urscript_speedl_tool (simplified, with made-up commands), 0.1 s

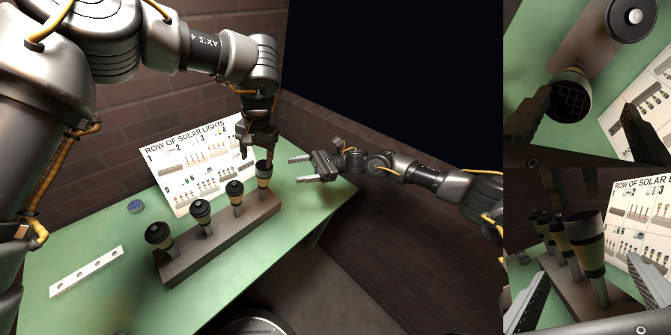R 147 439 425, -99 7 -13, -13 0 99, 80. L 13 378 410, 1 100 -1, -88 1 48, 73. Base. Camera 660, 0 71 70, 100 0 0

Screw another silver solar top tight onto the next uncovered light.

right: speedl(in_tool([0.000, 0.000, 0.000, 0.00, 0.00, 0.00]), a=5)
right: rq_move(69)
left: speedl(in_tool([0.107, 0.212, 0.010, 0.11, 0.02, -0.18]), a=5)
left: rq_move(76)
set_base([0.000, 0.000, 0.00])
